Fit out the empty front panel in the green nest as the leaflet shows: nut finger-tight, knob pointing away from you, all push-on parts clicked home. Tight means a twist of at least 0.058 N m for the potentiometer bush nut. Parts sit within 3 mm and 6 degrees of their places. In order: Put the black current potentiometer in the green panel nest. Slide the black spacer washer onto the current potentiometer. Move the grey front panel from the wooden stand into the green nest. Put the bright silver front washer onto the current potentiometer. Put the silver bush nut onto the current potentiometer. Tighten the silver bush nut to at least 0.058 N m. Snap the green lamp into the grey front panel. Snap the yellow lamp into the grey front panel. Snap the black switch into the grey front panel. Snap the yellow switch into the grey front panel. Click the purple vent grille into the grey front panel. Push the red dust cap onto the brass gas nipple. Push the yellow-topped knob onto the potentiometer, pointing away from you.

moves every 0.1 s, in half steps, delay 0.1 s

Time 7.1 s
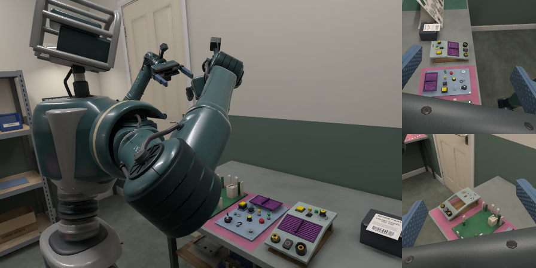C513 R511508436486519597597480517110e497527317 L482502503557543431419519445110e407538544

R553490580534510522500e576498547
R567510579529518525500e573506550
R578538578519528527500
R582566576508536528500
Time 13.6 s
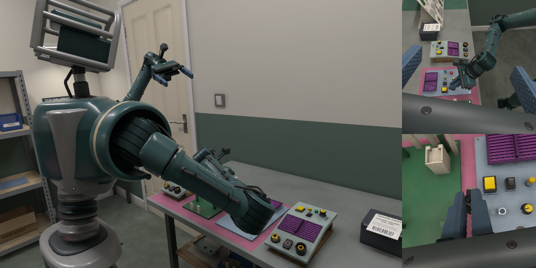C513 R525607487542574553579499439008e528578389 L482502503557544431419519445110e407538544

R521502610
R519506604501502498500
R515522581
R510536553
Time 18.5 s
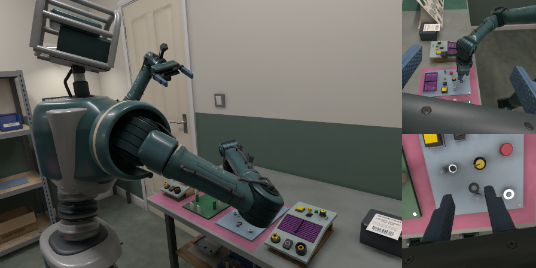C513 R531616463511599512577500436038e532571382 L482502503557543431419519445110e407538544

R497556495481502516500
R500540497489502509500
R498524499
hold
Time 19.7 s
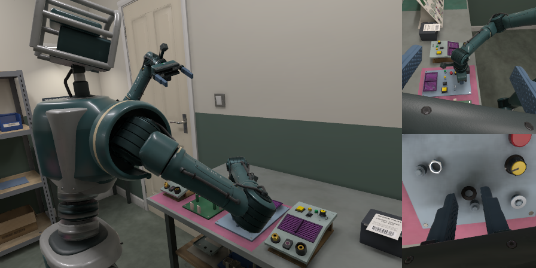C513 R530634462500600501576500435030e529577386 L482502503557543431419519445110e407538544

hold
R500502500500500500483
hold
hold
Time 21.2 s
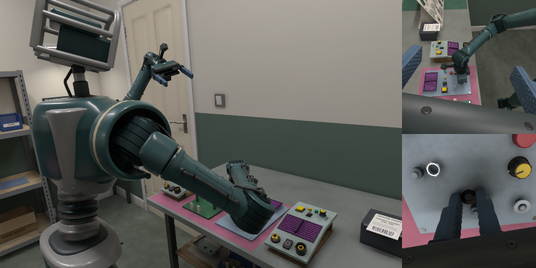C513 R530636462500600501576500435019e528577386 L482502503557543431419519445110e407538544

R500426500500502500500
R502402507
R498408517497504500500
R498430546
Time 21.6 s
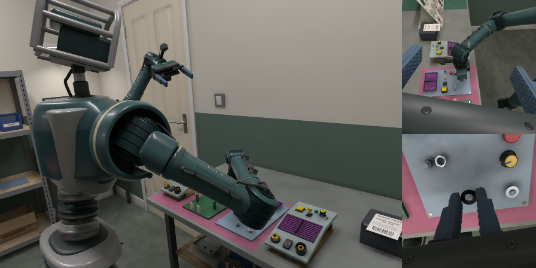C513 R530623462500600501576501435019e531574386 L482502503557543431419519445110e407538544

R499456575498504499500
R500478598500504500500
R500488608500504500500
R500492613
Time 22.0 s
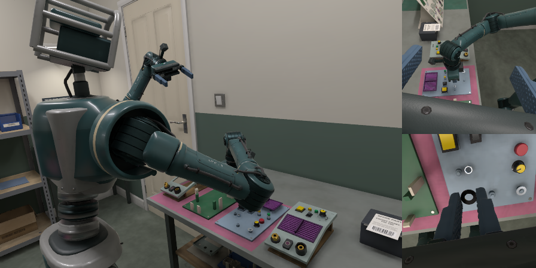C513 R530612476500600500574500432019e531571402 L482502503557543431419519445110e407538544

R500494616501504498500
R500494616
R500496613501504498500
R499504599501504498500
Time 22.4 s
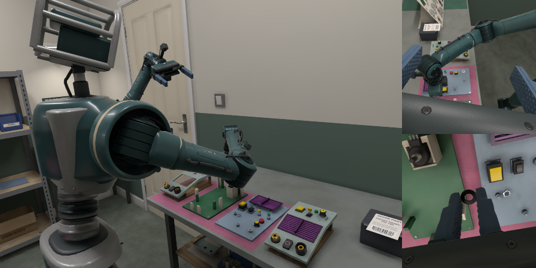C513 R530611500499600499572500431019e525565426 L482502503557544431419519445110e407538544

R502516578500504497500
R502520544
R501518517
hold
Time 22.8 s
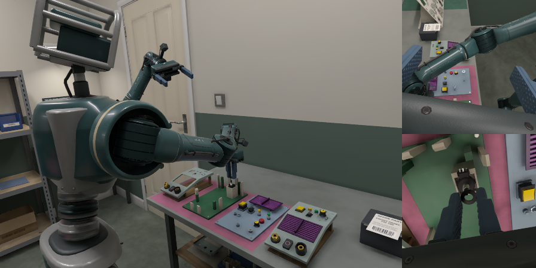C513 R530613516500600498570498429019e514557444 L482502503557543431419519445110e407538544

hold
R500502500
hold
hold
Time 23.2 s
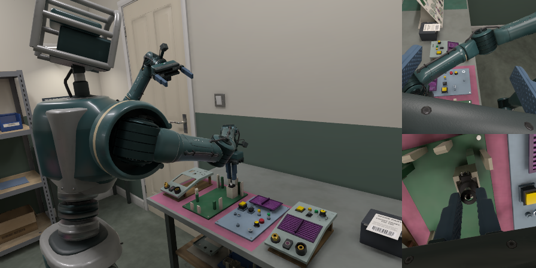C513 R530614516500600499570499429019e513557444 L482502503557543431419519445110e407538544

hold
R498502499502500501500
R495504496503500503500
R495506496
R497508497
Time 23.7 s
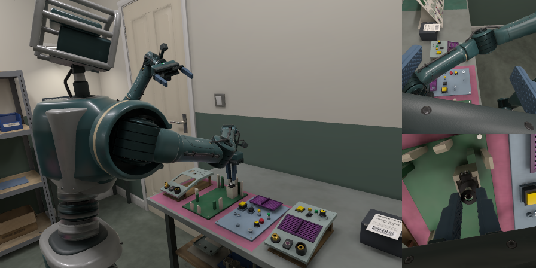C513 R530615516500600500570500429019e514558443 L482502503557543431419519445110e407538544

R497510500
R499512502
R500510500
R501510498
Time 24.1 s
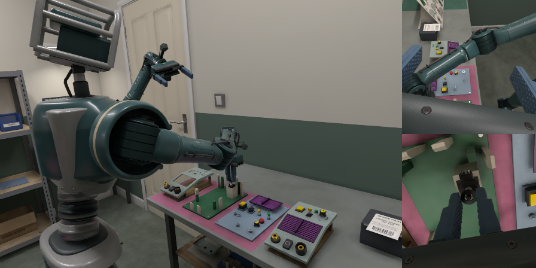C513 R529617516499600500570500429019e514559442 L482502503557543431419519445110e407538544

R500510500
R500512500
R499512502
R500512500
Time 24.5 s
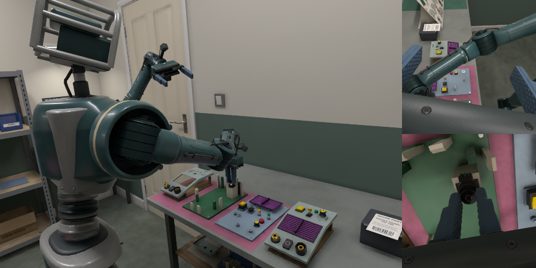C513 R529619516499600500570500429019e513560442 L482502503557543431419519445110e407538544

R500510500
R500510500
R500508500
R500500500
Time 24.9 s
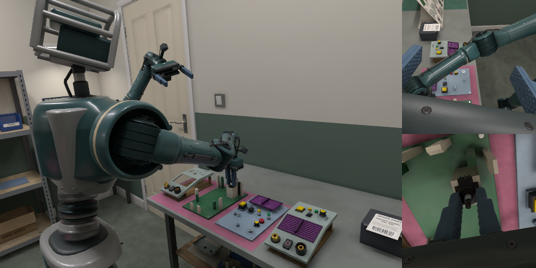C513 R529621516499600500570500429019e512561443 L482502503557543431419519445110e407538544

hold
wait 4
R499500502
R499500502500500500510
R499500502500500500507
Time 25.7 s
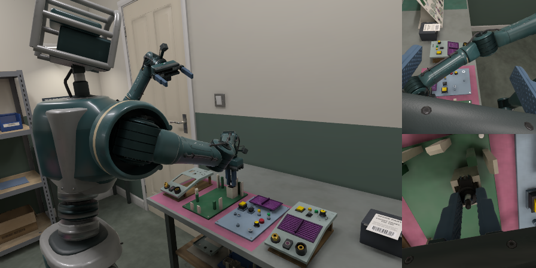C513 R529621516499600500570500429019e512561443 L482502503557543431419519445110e407538544

hold
hold
R500494503503500500500
R497466503508500494500
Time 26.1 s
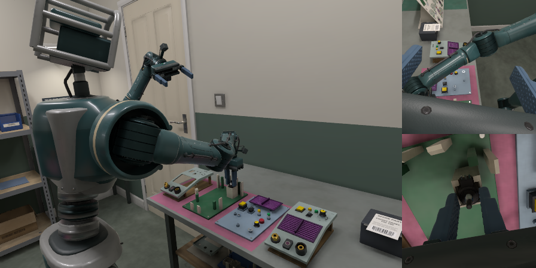C513 R529621516499600500570500429026e512561443 L482502503557543431419519445110e407538544

R490440505515500486508
R465448513520500480500
R439476522524500476500
R417494529525500474500
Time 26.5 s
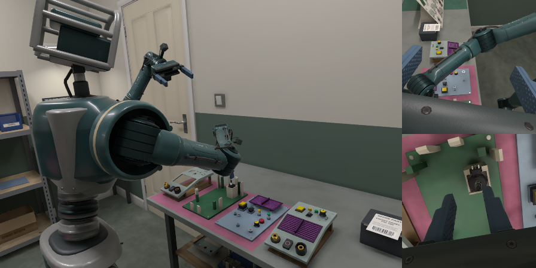C513 R524612518511599511570501429034e517562437 L483502503557543431419519445110e407538544

R409498532527500475500
R406498533527500475500
R407498531528500474500
R410498531528498474500
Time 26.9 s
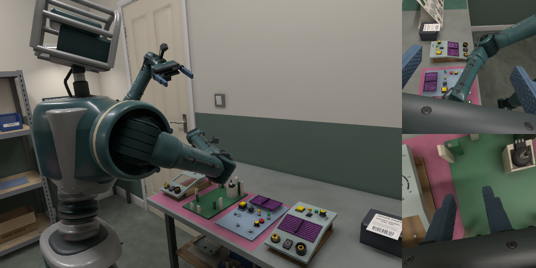C513 R506611525529591529570500429034e513569437 L482502503557543430419518445110e407538544

R414500529525498474500
R428508525525500474500
R446518520525500477500
R472522511516500485500
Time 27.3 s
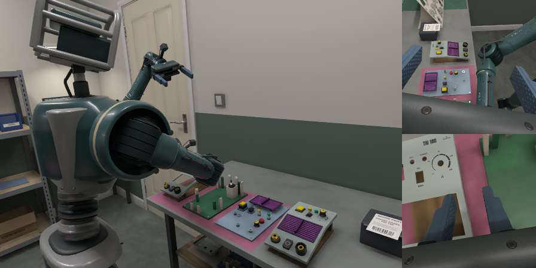C513 R490612531546577545571500429034e504572441 L482502503557543431419519445110e407538544

R492518503
hold
hold
hold
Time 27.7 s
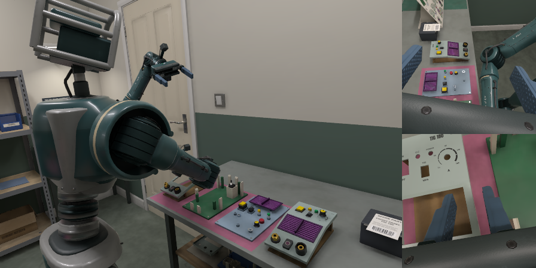C513 R487615532549572549571499429034e501575442 L482502503557543431419519445110e407538544

R499516504500500500492
R498530506
R496534505499500502500
R497530500
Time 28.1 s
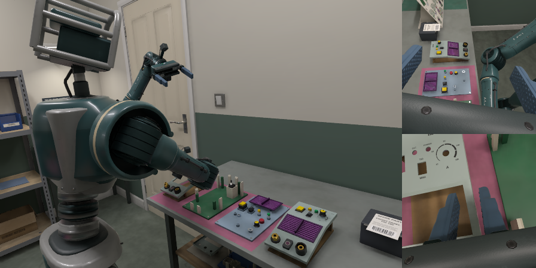C513 R487619532550572548570499429026e500575442 L482502503557543431419519445110e407538544

R498530499
R500528500
R500518500
R500506500
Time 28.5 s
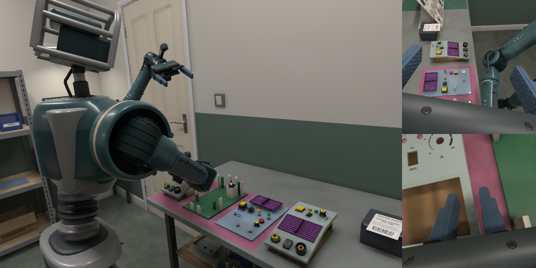C513 R487625532549573548571499429026e498577441 L482502503557543431419519445110e407538544

hold
R500500500500500500474
hold
R500500500
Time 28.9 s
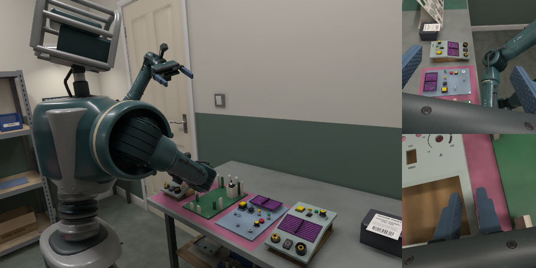C513 R487625532549573548571499429015e498577441 L482502503557543431419519445110e407538544

hold
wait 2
R500478500
R501456498
R504438498
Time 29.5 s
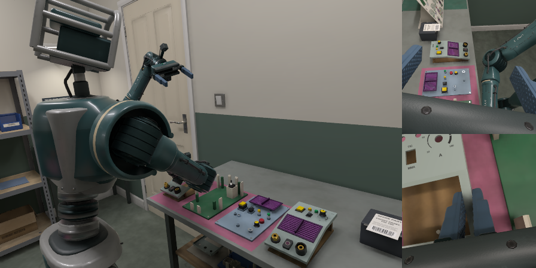C513 R487624532549573548571499429011e498577441 L482502503557543431419518445110e407538544

R510438488
R532456466
R555480445
R569496432
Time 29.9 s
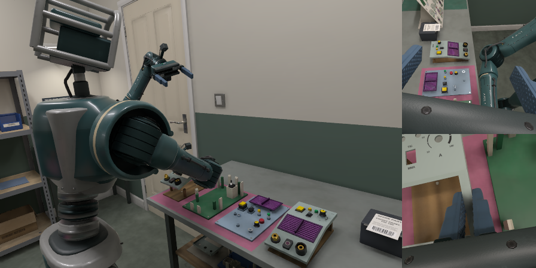C513 R490613529549573548571499429011e504574440 L482502503557543430419519445110e407538544

R571498429502502501500
R571498429
R571498429
R570500431
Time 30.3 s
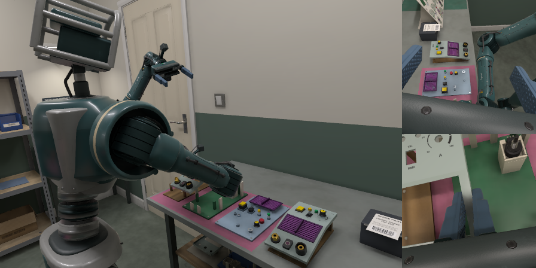C513 R504612515549572548571499429011e518575425 L482502503557543430419518445110e407538544

R566502433
R554510443
R540516460
R521518479
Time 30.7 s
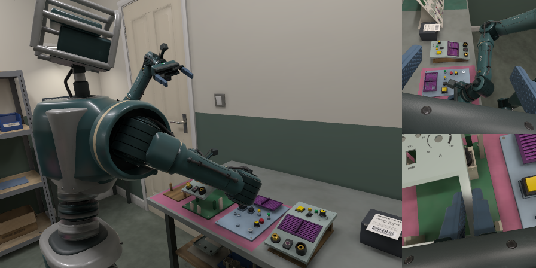C513 R518613501549572548570499429011e528574409 L483502503557543430419518445110e407538544

R507514492
hold
hold
hold
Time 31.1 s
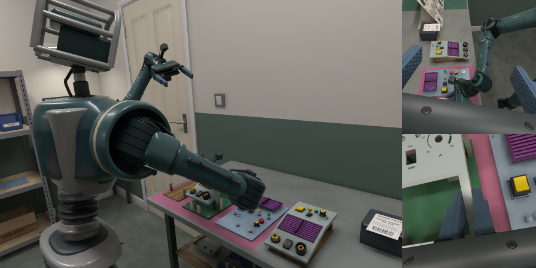C513 R521617498550572548570499429011e528574405 L483502503557543431419518445110e407538544

R499498502
R499502502502500504500
R499506504
R499508502
R499508502
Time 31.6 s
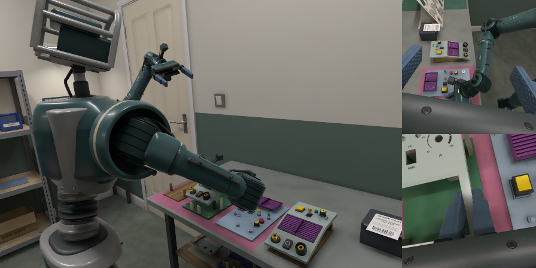C513 R521618499549573548570500429011e528574405 L483502503557543431419518445110e407538544

R498508499
R500508500
R500508500
R497508500
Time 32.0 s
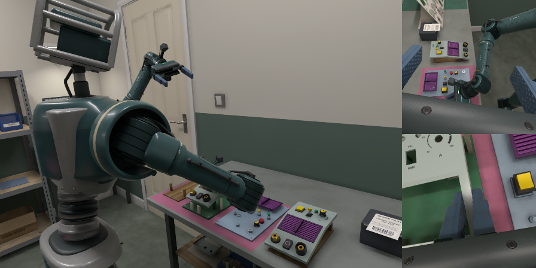C513 R521620499549573548570500429011e528575405 L483502503557543431419518445110e407538544

R497508500
R498508499
R498508499
R498510499
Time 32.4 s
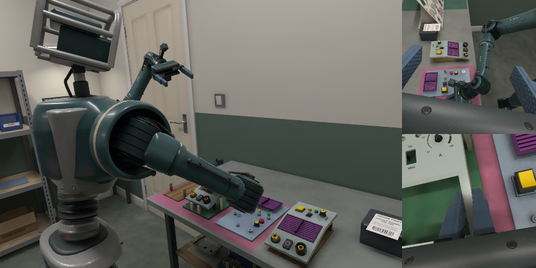C513 R521622499549573548570500429011e527576405 L483502503557543431419518445110e407538544

R500510500
R500508500
R499506502
R497506500
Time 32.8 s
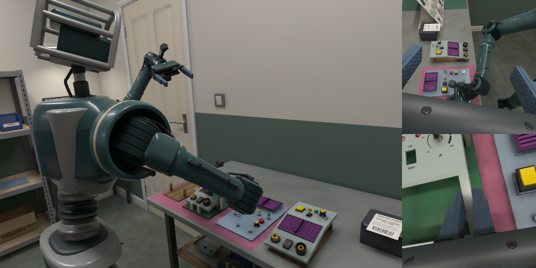C513 R521625499549573548570500429011e527577405 L483502503557543431419518445110e407538544

R498504499
hold
R500498500
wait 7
R500500500500500500514
hold
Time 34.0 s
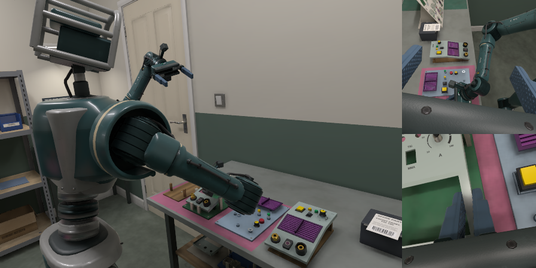C513 R521625499549573548570500429011e526577405 L482502503557543431419518445110e407538544

hold
hold
R498496499
R498466499496500505500
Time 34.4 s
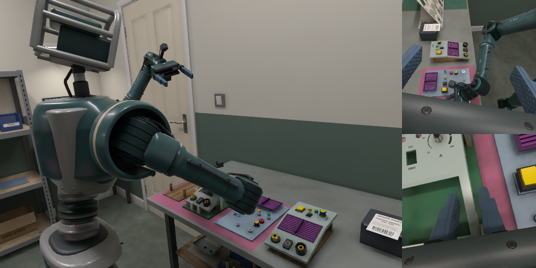C513 R521625499549573548570500429025e526577405 L482502503557543431419519445110e407538544

R500434494491500508512
R508432475485500514500
R516452451482500518500
R529476427480500520500
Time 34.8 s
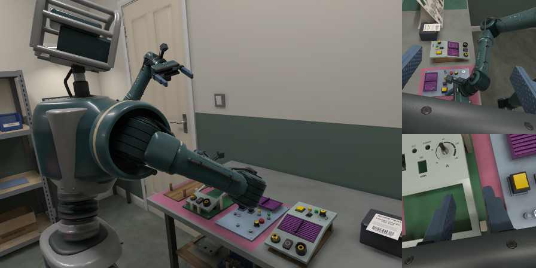C513 R521615497544578544570500429037e530572405 L482502503557543430419519445110e406538544

R534494411480500520500
R539502402480500520500
R539502399479500519500
R539502399479500519500
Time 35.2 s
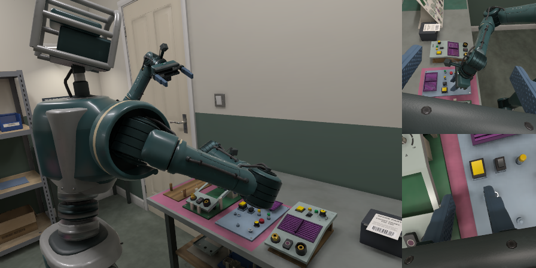C513 R527611479532589533570501429037e536566391 L482502503557543430419519445110e406538544

R538504401479500521500
R537506405479500521500
R533512412480500520500
R522524435480500520500
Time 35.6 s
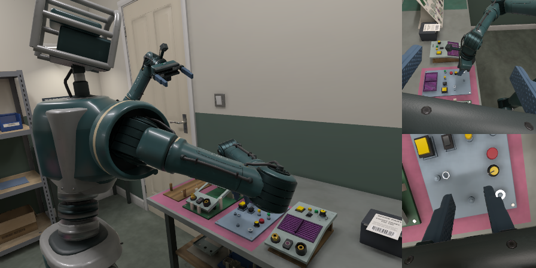C513 R535612458518596519570501429037e538558374 L482502503557543430419519445110e406538544

R511540457480500520500
R503552479479500519500
R498556490481500516500
R497542497489500509500
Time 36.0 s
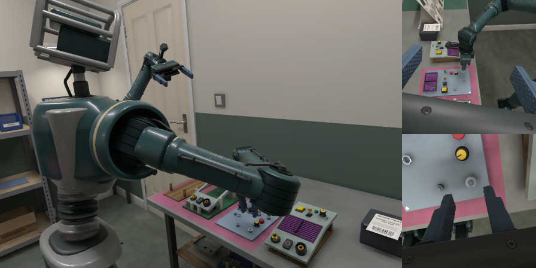C513 R538619448504600506570501429037e537557370 L482502503557543431419519445110e407538544

R498524499
R500510500
R500504500500500500500
hold
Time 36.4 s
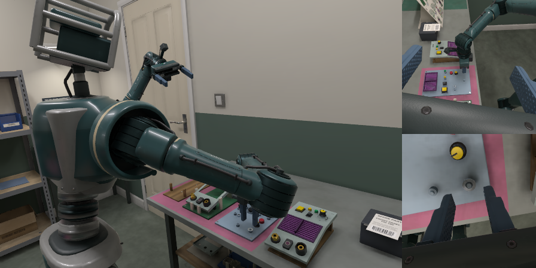C513 R538625448500600501570501429037e537560373 L482502503557543431419519445110e407538544

hold
R502518501500500500492
R503534503501500498500
R503538503
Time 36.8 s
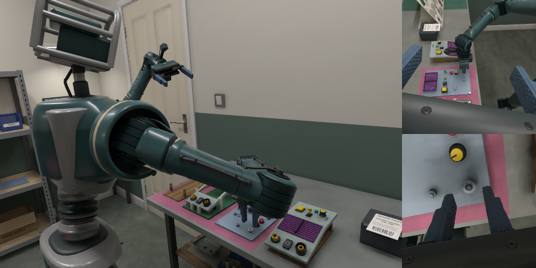C513 R538628448499600501570501429030e536560373 L482502503557543431419519445110e407538544

R502530501
R500518500
hold
hold
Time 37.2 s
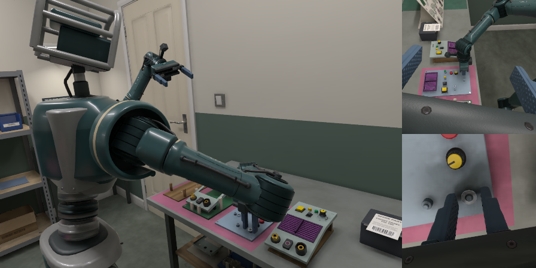C513 R538633448500600501570501429029e536563374 L482502503557543431419519445110e407538544

R500498500500500500483
hold
hold
hold
